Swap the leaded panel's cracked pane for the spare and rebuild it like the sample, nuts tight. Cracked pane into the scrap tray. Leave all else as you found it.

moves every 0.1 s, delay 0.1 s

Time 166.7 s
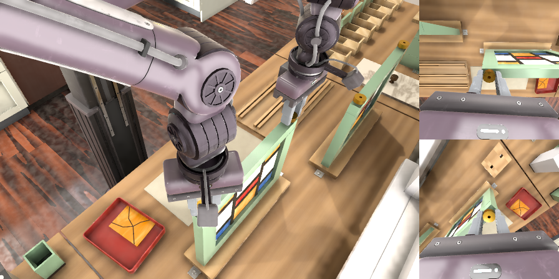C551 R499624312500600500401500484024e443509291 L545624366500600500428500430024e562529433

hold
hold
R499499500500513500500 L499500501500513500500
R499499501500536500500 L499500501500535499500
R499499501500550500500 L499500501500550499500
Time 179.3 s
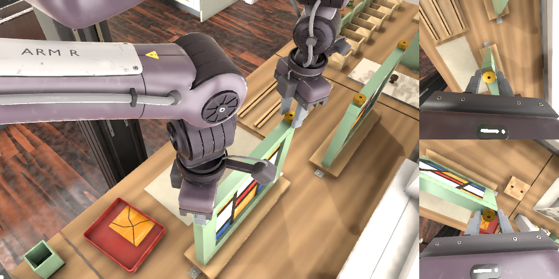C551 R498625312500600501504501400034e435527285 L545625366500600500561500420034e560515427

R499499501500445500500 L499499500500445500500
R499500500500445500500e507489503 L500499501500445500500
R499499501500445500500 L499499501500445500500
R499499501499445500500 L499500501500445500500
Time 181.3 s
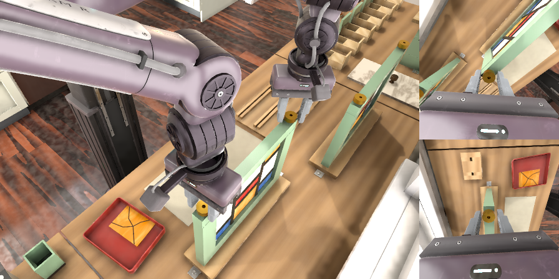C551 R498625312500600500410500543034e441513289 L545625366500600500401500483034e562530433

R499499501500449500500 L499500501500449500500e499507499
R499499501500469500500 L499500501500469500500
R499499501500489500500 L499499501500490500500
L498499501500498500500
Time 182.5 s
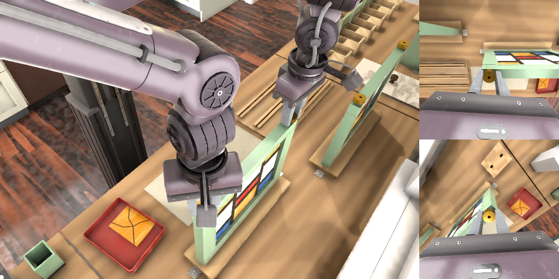C551 R499625312500600500401500485024e442510291 L545625366500600500428500431024e562532433

R498500501500504500500 L500500501500503500500
R498500501500523500500 L499500501500523500500
R498500501500544500500 L499500501500545499500
R499500501500554500500 L499500500500554499500e500491494
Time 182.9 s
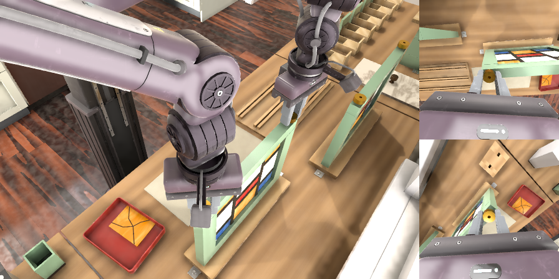C551 R499625312500600500400500509024e441513289 L545625366500600500413500450024e562531433

R499500501500555500500 L499500500500555500500
R499500501500555500500 L499500500500555500500
R499500501500556500500e497511497 L499500500500555500500e500489493
R499500501500555500500 L499500500500555500500
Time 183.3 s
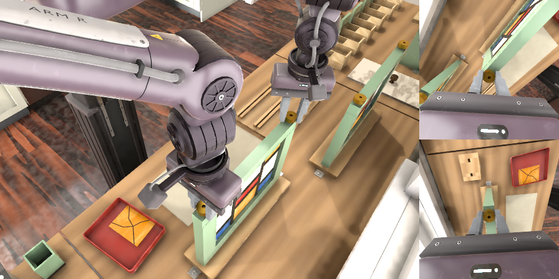C551 R499625312500600500432500574024e439518288 L545625366500600500402500522024e562528432

R499500501500555500500 L499500500499555500500
R499500501500555500500 L499500500499555500500e498489494
R499500501500555500500 L499500500500555500500
R498500501500555500500 L499500500500555500500
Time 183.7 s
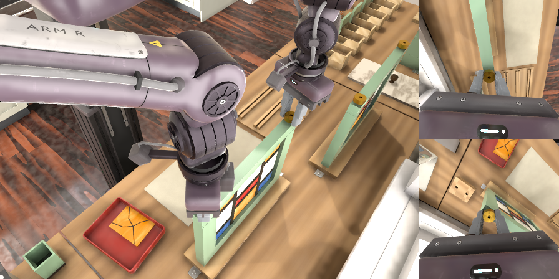C551 R499625312500600500521500598024e437524286 L545625366500600500461500592024e561521429

R498500501500555500500e497510498 L499500500500555500500
R498500501500555500500 L499500500500555500500e497488493
R499500501500555500500 L499500501500555500500
R499500501500555500500 L499500501500555500500
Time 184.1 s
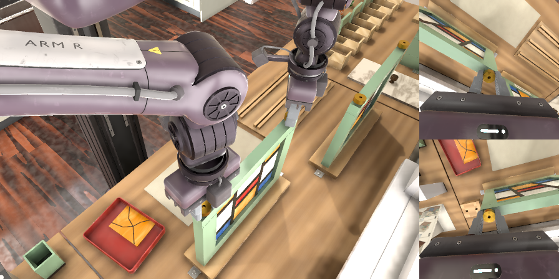C551 R499625312500600500587500549024e436528285 L545625366500600500543500590024e560516427

R499500501500555500500e500507500 L499500501500555500500
R498500501500555500500e502498501 L499500501500555500500e498497495
R498500501500555500500 L499500501500555500500e500503498
R499500501500555500500e502499501 L499500501500555500500e500502498
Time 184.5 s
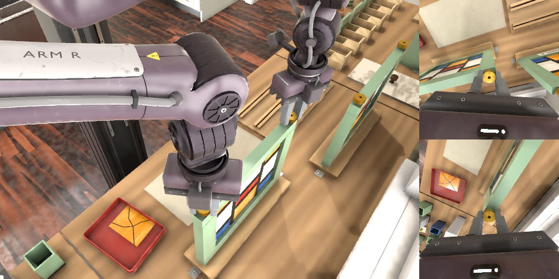C551 R499625312500600500595500468024e435530285 L545625366500600500596500528024e559514426

R499500501500555500500e503498501 L499500501500555500500e500502498
R499500501500555500500 L499500501500556500500e500502498
R499500501500555500500e502501501 L499500501500556500500e500502498
R499500501500555500500e503499501 L499500501500555500500e499502496
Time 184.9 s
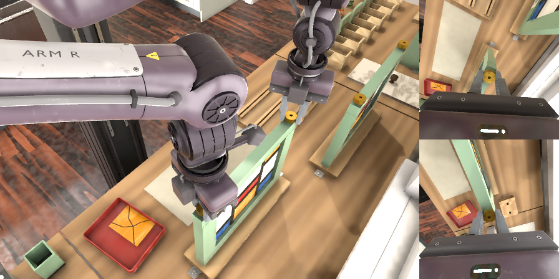C551 R499625312500600500539500408024e435529285 L545625366500600500584500446024e559514426

R499500501500555500500 L499500501500555500500
R499500501500555500500e502500500 L499500501500555500500
R499500501500552500500 L499500500500551500500
R499500501500532500500 L499500500500532500500
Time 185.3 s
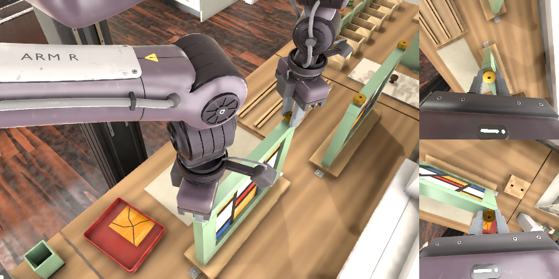C551 R499625312500600500457500410024e435530285 L545625366500600500517500401024e558510424

R499500501500511500500
hold
L500500501500500500500
hold
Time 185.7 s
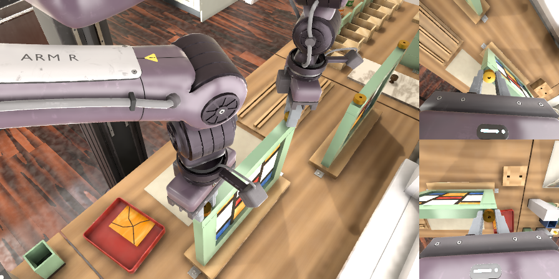C551 R499625312500600500441500419024e434531285 L545625366500600500498500400024e558510424

hold
R499500501500500500510 L500500500500499500510
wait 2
L499500500500500500500
hold
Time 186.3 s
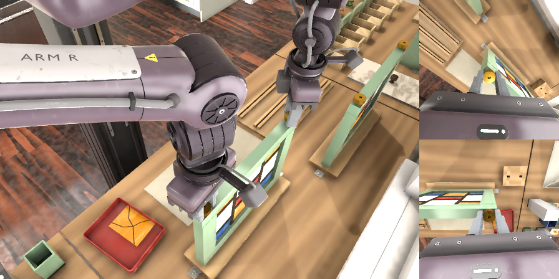C551 R499625312500600500441500419024e435531285 L545625366500600500498500400031e558510424

L499499501
R499499501500496500500 L499499502500496500500
R499499501500478500500e504493500 L499499502500478500500
R499499501500459500500 L499499501500459500500
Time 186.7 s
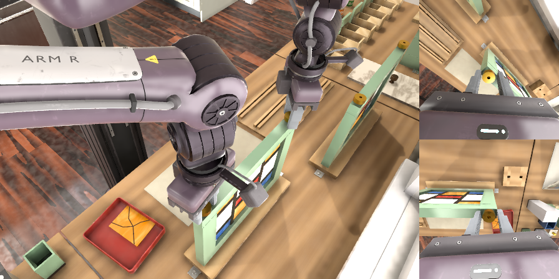C551 R498625312500600501447500415034e435531285 L545625366500600500505500400034e558510424

R499498500499450500500 L500499501500451500500
R499499501500449500500e506490502 L499500501500449500500
R500499501500449500500 L499500501500449500500
R500499501500449500500 L499499500500449500500
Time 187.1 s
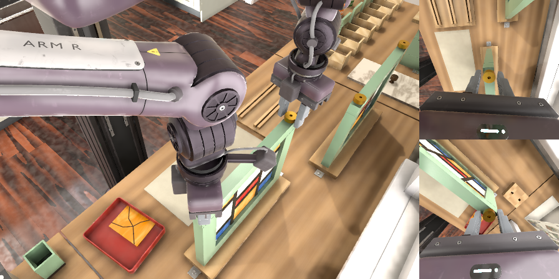C551 R499625312500600500528500404034e436525286 L545625366500600500578500437034e560516427

R498499501500449500500e506490503 L499499501500449500500e502509503
R499499501500449500500 L499499501500449500500
R499499500500449500500 L499499501500449499500
R499499501500449499500e506488504 L499500501500449499500
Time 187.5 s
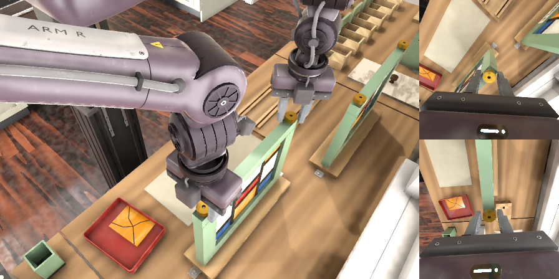C551 R498625312499600500588501452034e438521287 L545625366500600500599500511034e561521429

R499500501500449499500 L499500500500449500500
R499499500500449500500 L499499501500449500500
R499499501500449500500 L499499501500449500500e501508501
R499499501500449500500 L499499501500449500500
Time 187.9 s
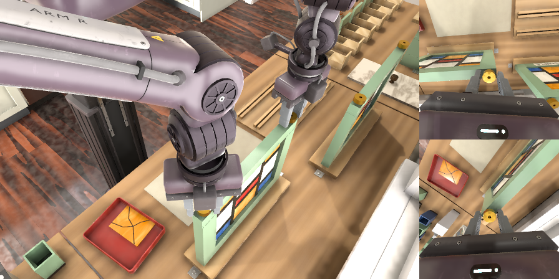C551 R498625312500600500596500528034e440515288 L545625366500600500562500578034e562525431

R499499501500449500500 L499500501500449500500
R499500501500449500500e502499501 L499500501500449500500
R499499500500449499500e499505499 L499499501500449500500
R498499500500449500500 L499499500500449500500e501503498
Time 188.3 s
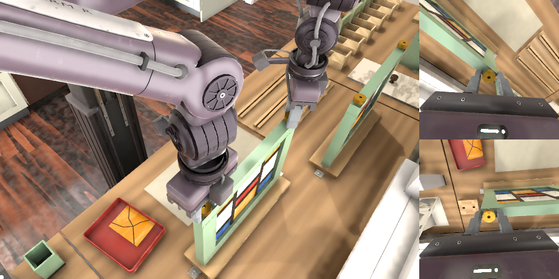C551 R499625312500600500548500588034e441514289 L545625366500600500489500599034e562530433

R499499500500449500500e504499502 L499499500500449500500e499497496
R499500501500449500500e502504500 L499499501500449500500
R499500501500449499500 L499499501500449500500e500504499
R499499501500449500500e500502499 L499499501500449500500e499498496
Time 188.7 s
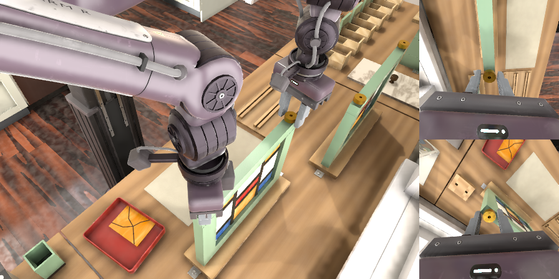C551 R498625312500600500471500596034e441513289 L545625366500600500422500562034e562530433

R499498501500449500500 L498499501500449500500
R498500501500453500500e501503500 L498499501500453500500
R499500501500471500500 L499500501500471500500e500503497
R499499501500490500500 L499500501500490500500
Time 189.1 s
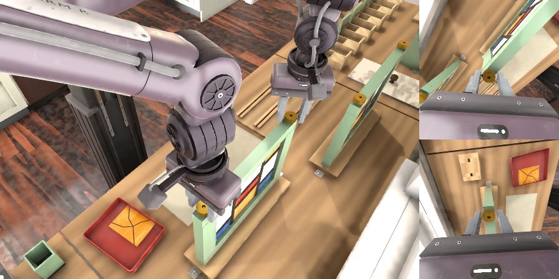C551 R498625312500600500420500560034e441514289 L545625366500600500400500503034e562531433

L499499500
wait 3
R499500500500500500466 L499499501500500500466
hold
hold
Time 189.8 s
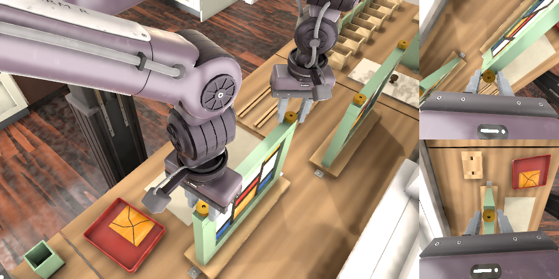C551 R498625312500600500419500559034e441514289 L545625366500600500400500502034e562531433

hold
hold
R499499501
R499499501500513500500 L499500501500512500500
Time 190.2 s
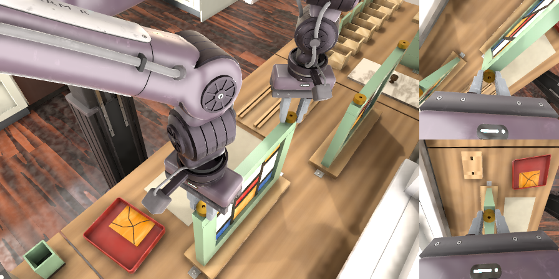C551 R498625312500600500419500559024e441514289 L545625366500600500400500502024e562531433

R499499501500534500500 L499500501500534500500
R499499501500548500500 L499500501500549500500
R499499501500553500500 L499500501500553500500e499490493
R499499501500554500500 L499500501500553500500
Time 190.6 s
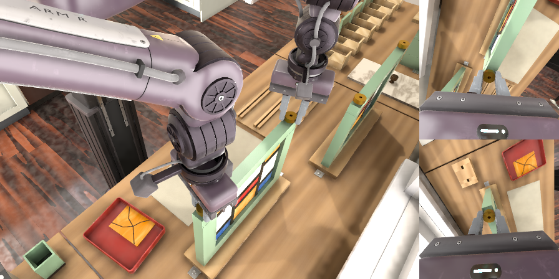C551 R498625312500600500461500592024e439518287 L545625366500600500416500554024e562528432

R499499501500553500500 L499500501500553500500
R499499501500553500500 L499500501500553499500
R499499500500554500500 L499500501500554499500e498489493
R499499500500553500500 L499500501500554500500
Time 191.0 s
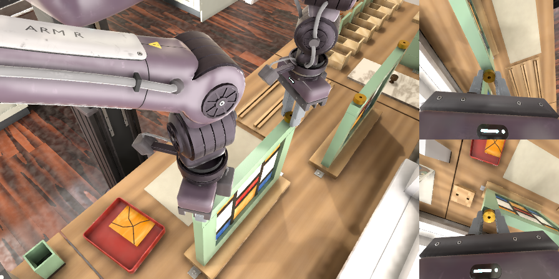C551 R498625312500600500541500591024e437524286 L545625366500600500481500598024e561523430

R499499500500553500500e499508499 L499500501500553500500
R499499500500554500500 L499500501500553500500
R499499500500553500500 L499500501500553500500
R499499500500553500500 L499500501500553500500e497488493
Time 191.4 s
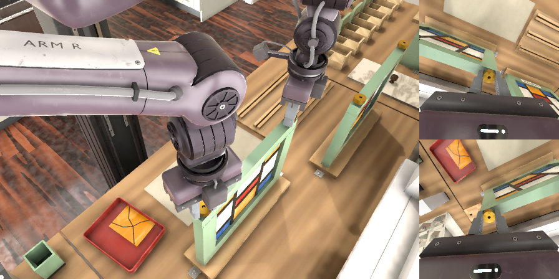C551 R498625312500600500595500532024e435528285 L545625366500600500559500581024e561519428

R499499500500554500500 L499500501500554500500
R499499500500554500500e503499501 L499500500500554500500
R499499500500553500500 L499500500500553500500e498495495
R498499500500553500500e502499501 L499500501500553500500
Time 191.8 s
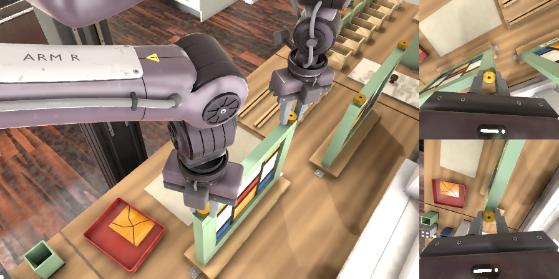C551 R499625312500600500588500453024e435530285 L545625366500600500599500512024e559514426

R498499500500553500500e503497501 L499500501500553500500e500502499
R498500500500554500500 L499500501500554500500
R498500500500555500500e503499501 L499500501500555500500e500502499
R498500500500543500500 L499500500500543500500e501506499
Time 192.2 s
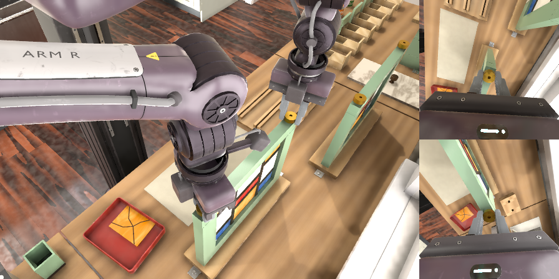C551 R498625312500600500528500404025e435529285 L545625366500600500578500437025e559514426

R500499501500522500500 L499500500500522500500
hold
hold
R500499500500501500524 L499500501500501500524
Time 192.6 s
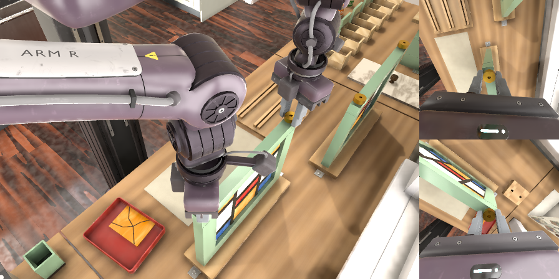C551 R498625312500600500499500400026e435529285 L545625366500600500557500418026e559514426

hold
hold
hold
hold
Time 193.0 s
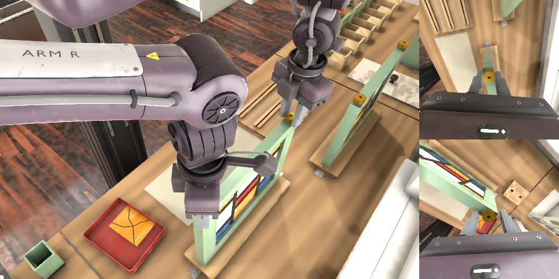C551 R499625311500600500498500400050e435529285 L545625366500600500557500418026e559514426

hold
hold
hold
hold
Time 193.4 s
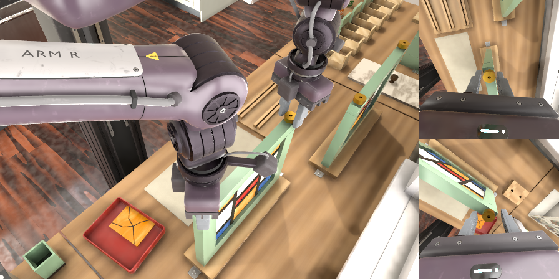C551 R498625311500600500498500400050e435529285 L545625366500600500556500417047e559515426

hold
R499498501 L499497500
R499490501e501492500 L499489501
R498480502e501483501 L499480502
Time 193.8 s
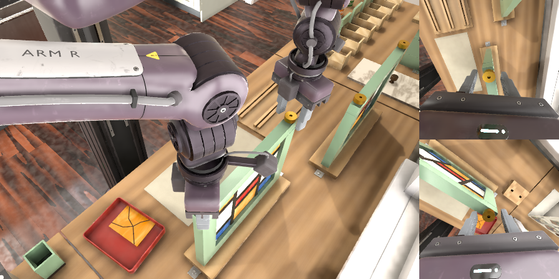C551 R499623311500600500498500400050e435528285 L545624366500600500556500417050e559513427

R492472505e497473501 L495472507
R484469508e491470501 L490469514
R475475513e485475500 L484475524
R466485518e482481500 L479484532
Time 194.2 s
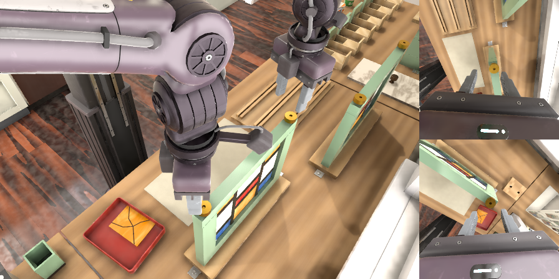C551 R492612315500600500498500400050e430516285 L541612372500600500556500417050e559507435

R462491519e479488499 L476491535
R463494518e478496498 L477495534
R472497514 L483497525
R482498508 L489498516
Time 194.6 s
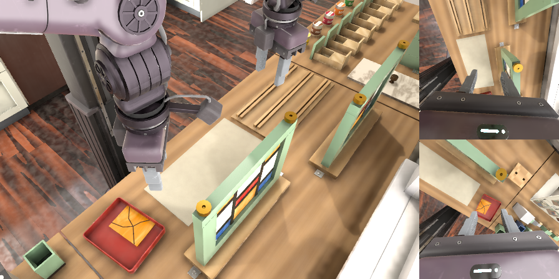C551 R477609322500600500498500400050e420513284 L532609386500600500556500417050e559506446

R491499504 L495499508
hold
hold
hold
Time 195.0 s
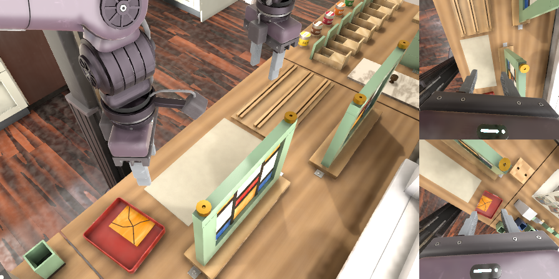C551 R475609323500600500498500400050e419513284 L531609387500600500556500417050e559507447

L498499501
hold
hold
hold
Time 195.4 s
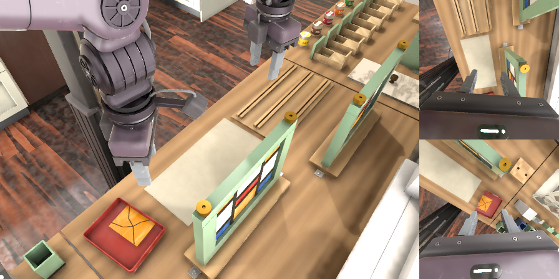C551 R475609323500600500498500400050e419513284 L531609387500600500556500417050e559507447

R500500500
hold
hold
hold
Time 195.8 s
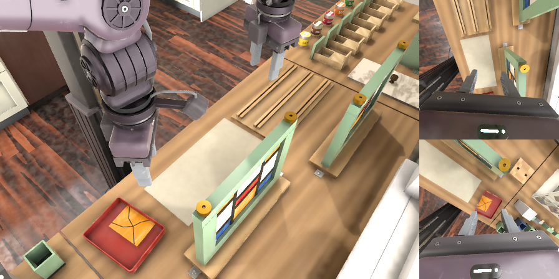C551 R475609323500600500498500400050e419513284 L531609387500600500556500417050e559507447

hold
hold
hold
hold
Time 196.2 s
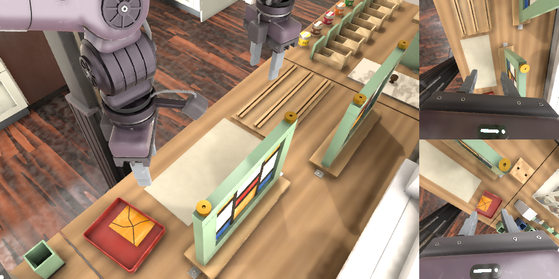C551 R475609323500600500498500400050e419513284 L531609387500600500556500417050e559507447

done
